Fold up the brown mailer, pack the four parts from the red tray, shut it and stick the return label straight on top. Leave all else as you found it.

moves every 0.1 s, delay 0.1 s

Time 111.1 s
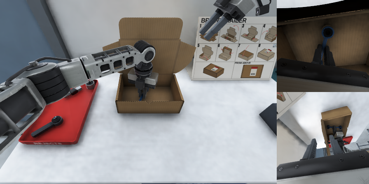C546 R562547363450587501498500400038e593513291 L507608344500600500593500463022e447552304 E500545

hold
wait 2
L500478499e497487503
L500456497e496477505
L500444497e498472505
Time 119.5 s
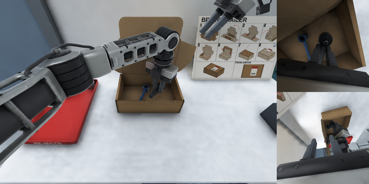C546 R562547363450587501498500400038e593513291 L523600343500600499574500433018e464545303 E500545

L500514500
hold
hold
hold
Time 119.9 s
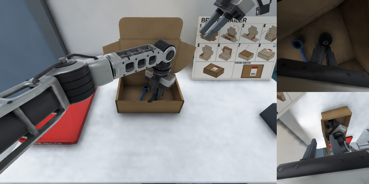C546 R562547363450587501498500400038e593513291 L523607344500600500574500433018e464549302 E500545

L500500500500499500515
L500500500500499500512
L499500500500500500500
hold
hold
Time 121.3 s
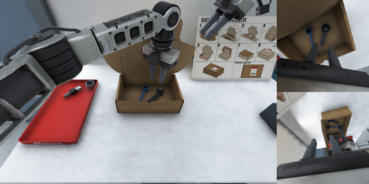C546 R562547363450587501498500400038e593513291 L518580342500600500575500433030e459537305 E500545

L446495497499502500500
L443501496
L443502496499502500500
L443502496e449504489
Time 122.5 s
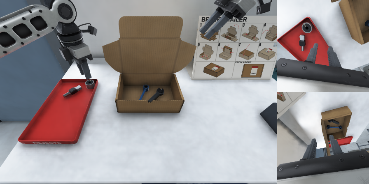C546 R562546363450587501498500400038e592513291 L449578346501600500569500428030e403539293 E500545

L451510512500502500500e484499487
L468507507
hold
hold
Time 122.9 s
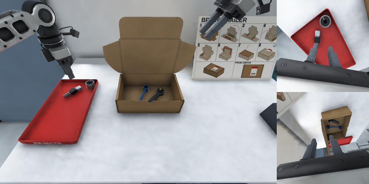C546 R562547363450587501498500400038e593513291 L432582350501600499567499426030e397539289 E500545

hold
hold
hold
L491514504500496500519
L483529507500491500500
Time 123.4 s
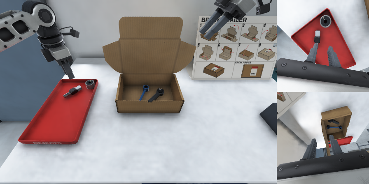C546 R562547363450587501498500400038e593513291 L432582350500600500567500426030e397539289 E500545

L483536506500491500500
L490534504500495500500
L496532502
L499530501
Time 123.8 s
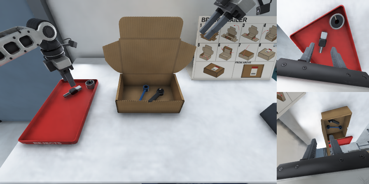C546 R562547363450587501498500400038e593513291 L426595353500600499575499434049e396544288 E500545

L500525500
L500519500
L500511500
hold
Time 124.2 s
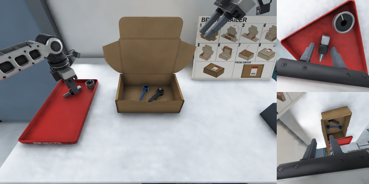C546 R562547363450587501498500400038e593513291 L426606353500600499575499434049e397549287 E500545

hold
hold
L500499500500499500460
L500499500500499500460
L500500500500500500460
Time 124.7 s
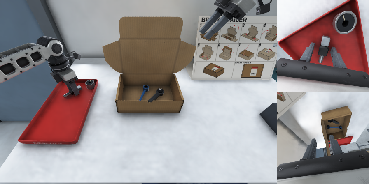C546 R562547363450587501498500400038e593513291 L426607353500600499575499434047e397549287 E500545

L500500500500500500490
L500500500500500500490
L500500500500500500490
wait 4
L500479500
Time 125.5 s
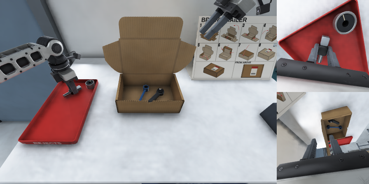C546 R562547363450587501498500400038e593513291 L426607353500600499575499434025e397549287 E500545

L502457499e497480502
L511449498501499500500
L522455495500497500500
L534464492499495500500
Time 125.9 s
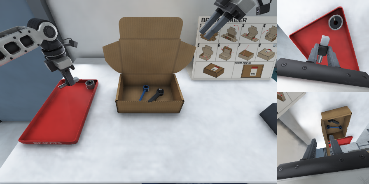C546 R562547363450587501498500400038e593513291 L429591352500600500576500435025e396543288 E500545

L542471490499494500500
L546480486500493500500
L548485484500493500500
L548491482500493500500
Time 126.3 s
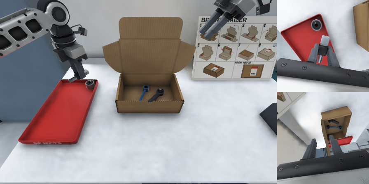C546 R562547363450587501498500400038e593513291 L447580347500600500582500442025e401540292 E500545

L549495483500493500500e519496513
L551498489500493500500
L552498498499493499500
L552498505499493499500
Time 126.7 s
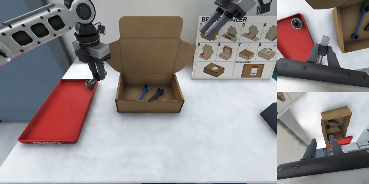C546 R562546363450587501498500400038e593513291 L468577341499600500587500451025e410538298 E500545

L551500509500493500500
L549508511501493500500
L543518511501494500500
L526533509501496500500
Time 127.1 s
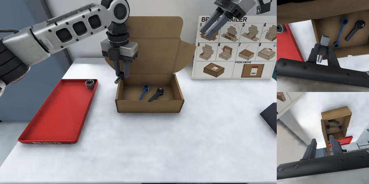C546 R562546363450587501498500400038e592513291 L489579344500600499592500461025e429538305 E500545

L511545506
L502550504500499499500e501522497
L499546504e501519497
L499537502e501516497
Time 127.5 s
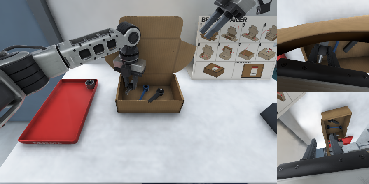C546 R562547363450587501498500400038e593513291 L494597347500600499593500463025e436546305 E500545

L500527500
L500514500
hold
hold
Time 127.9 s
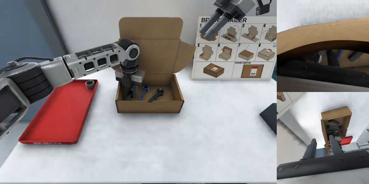C546 R562547363450587501498500400038e593513291 L494607347500600500593500463025e436551304 E500545

L500500500
L500500500500500500515
L500500500500500500512
hold
hold
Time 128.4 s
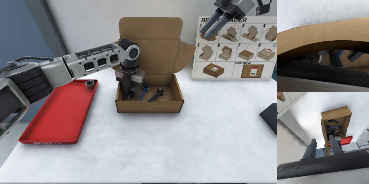C546 R562547363450587501498500400038e593513291 L494607347500600500593500463037e436551304 E500545

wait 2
L500479499
L500457497500501500500
L500446497
L497449496500502500500
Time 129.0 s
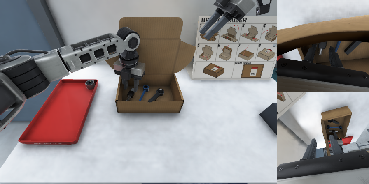C546 R562547363450587501498500400038e593513291 L494596346500600500593500462037e436548305 E500545

L488454495500508500500e489477501
L476462492500514500500e478479498
L463478491500521500500
L453493490499526500500
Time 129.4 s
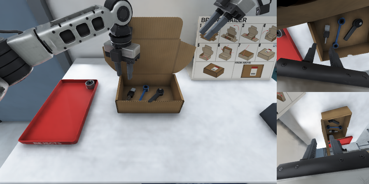C546 R562547363450587501498500400038e593513291 L487578344500600501586500449037e430538305 E500545

L450501491499528500500
L452502494500528500500
L458503503500529501500
L465504513499530501500
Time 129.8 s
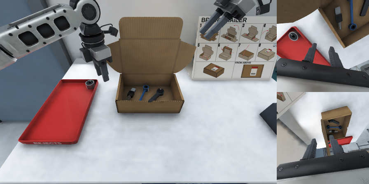C546 R562547363450587501498500400038e593513291 L466577341501600501559500419037e412539299 E500545

L473505521499530500500
L478507524500530500500
L480509522500530500500
L482510517500528501500
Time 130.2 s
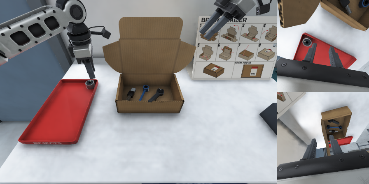C546 R562547363450587501498500400038e593513291 L455580350500600499518499402037e409539297 E500545

L488507509501518501500
L496502503501507500500
hold
hold
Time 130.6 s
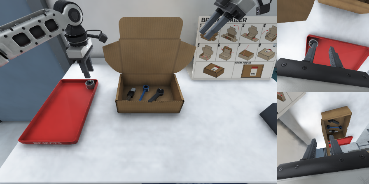C546 R562547363450587501498500400038e593513291 L451582354500600500497500400037e409539297 E500545

L490514511500500500515e501502500
L481529521e504507501
L480535521e506510502
L486533515
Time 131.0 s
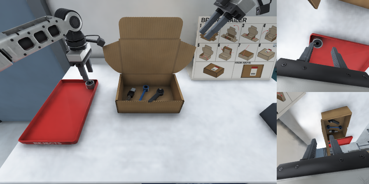C546 R562547363450587501498500400038e593513291 L446590359500600499497499400052e410541297 E500545

L493530508
L497526503
L499515501
L500505499
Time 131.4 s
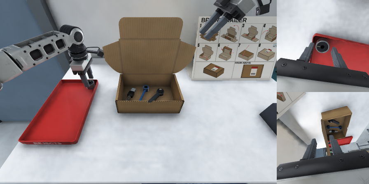C546 R562547363450587501498500400038e593513291 L443602362500600499497499400052e412546298 E500545

L500500498
L500500495
L500500494
L500500494
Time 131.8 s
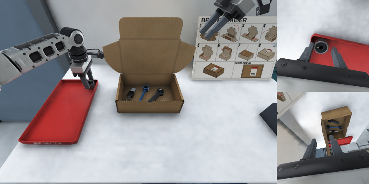C546 R562547363450587501498500400038e593513291 L443602361500600500497500400052e411547297 E500545

L500505497
L500510499
L500512500
L500511500
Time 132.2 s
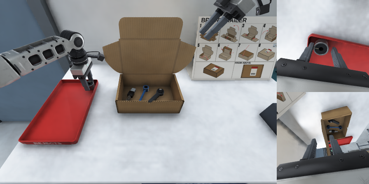C546 R562547363450587501498500400038e593513291 L443605360500600500497500400052e410548296 E500545

L500507500
hold
hold
hold
L500500500500500500460
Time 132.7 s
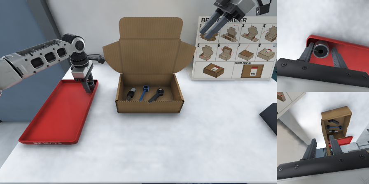C546 R562547363450587501498500400038e593513291 L443607360500600500497500400052e410549296 E500545

L500500500500500500460
L500500500500500500460
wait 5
L500478500
L502456498
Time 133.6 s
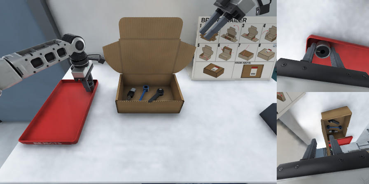C546 R562547363450587501498500400038e593513291 L443607360500600500497500400041e410549296 E500545

L508446493500504500500
L515452485500510500500e495479500
L523460476500515500500e494481499
L529469468500518500500
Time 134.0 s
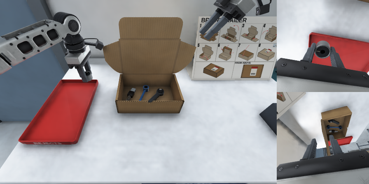C546 R562547363450587501498500400038e593513291 L447588356500600500490500400041e408541296 E500545

L531480462499519500500
R500499500 L534488460499519500500
L540494466499518500500
L548497476499516500500
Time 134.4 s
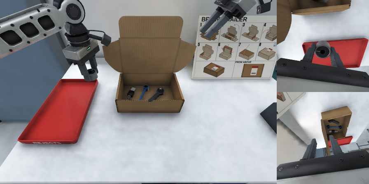C546 R562546363450587501498500400038e592513291 L459577341500600501464500407041e406537295 E500545

L553499488499513500500
L555500495500511499500
L555500499500510499500e542497516
L555500500500510500500e546495514
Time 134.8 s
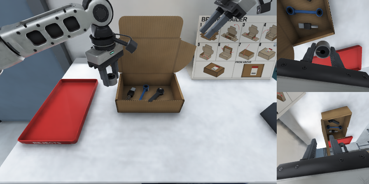C546 R562546363450587501498500400038e592513291 L481576334500600500446499416041e419537302 E500545

L555499500500510500500e547493511
L555499499501510499500
L554499499501510499500
L554500499500510500500
